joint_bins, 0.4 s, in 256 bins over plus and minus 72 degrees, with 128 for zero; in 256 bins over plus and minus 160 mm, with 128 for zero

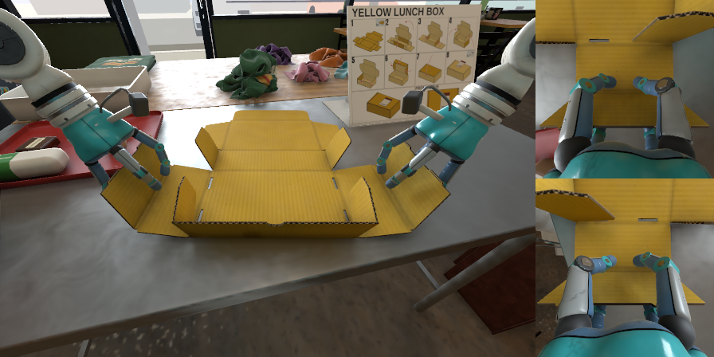R joints 57 62 -77 103 -87 51 -90, 425 -221 53, 0 41 -91, 71 -65 -29, 36, tips 0 -24 123, 24 0 124, 0 25 123, -25 0 123. L joints 78 59 -106 103 -76 34 -89, 423 203 51, 0 -41 -91, -71 -64 29, 36, tips 0 24 124, 25 0 124, 0 -25 124, -25 0 124. Torso joints 491. Base. Head 0 42. Camera 160 0 291, 74 0 -67, 0 -100 0

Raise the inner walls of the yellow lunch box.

144 121 123 135 120 142 153 72 128 128 128 128 128 128 128 128 128 128 128 128 146 118 123 134 120 138 155 72 128 128 128 128 128 128 128 127 127 128 128 128 129 128 128 128 128 128
